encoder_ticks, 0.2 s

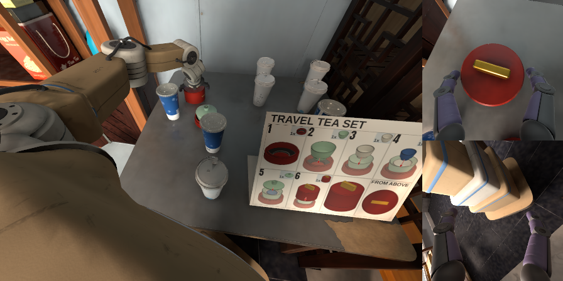R joints 11 65 -30 111 -79 11 150, 173 -283 723, -28 60 -75, 75 -35 -56, 126, tips 0 -74 146, 0 74 147. L joints 84 42 -95 51 -53 -31 -131, 596 561 817, 45 47 -76, 72 -69 0, 126, tips 0 71 146, 0 -71 147. Torso joints 424. Base. Camera 88 47 1287, 49 39 -78, 62 -78 0
2173,2787,1705,3311,1153,2171,3750,126,0,-74,146,0,74,147,3008,2528,971,2624,1448,1701,554,126,0,71,146,0,-71,147,424,0,0,2048

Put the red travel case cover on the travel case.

2173,2787,1705,3311,1153,2171,3750,126,0,-74,146,0,74,147,3008,2528,971,2624,1448,1701,554,116,0,65,146,0,-67,147,424,0,0,2048
